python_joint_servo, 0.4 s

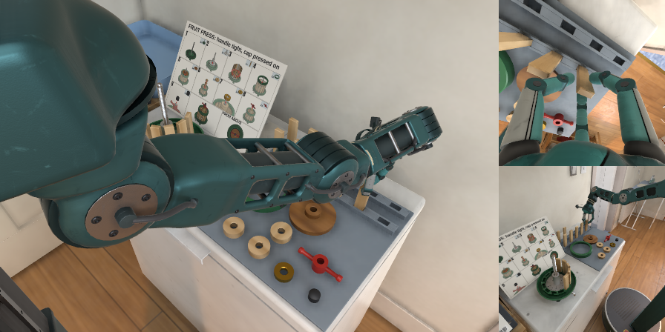R joints -5 56 34 40 -93 76, 643 123 114, 10 3 -99, 30 -95 0, 28, tips 0 -22 153, 19 11 153, -19 11 152. Torso joints 759. Base. Camera 79 -269 789, 36 61 -71, 87 -50 1
arm.servo_j([-0.086, 0.974, 0.589, 0.704, -1.627, 1.334])
arm.gripper.move(0.028)
arm.move_thumb(0.000, -0.022, 0.153)
arm.move_index(0.019, 0.011, 0.153)
arm.move_middle(-0.019, 0.011, 0.152)
torso.move(0.759)
base.move(0.000, 0.000, 0.000)

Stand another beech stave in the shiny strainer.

arm.servo_j([-0.086, 0.971, 0.593, 0.704, -1.627, 1.334])
arm.gripper.move(0.013)
arm.move_thumb(0.000, -0.016, 0.153)
arm.move_index(0.014, 0.008, 0.153)
arm.move_middle(-0.014, 0.008, 0.152)
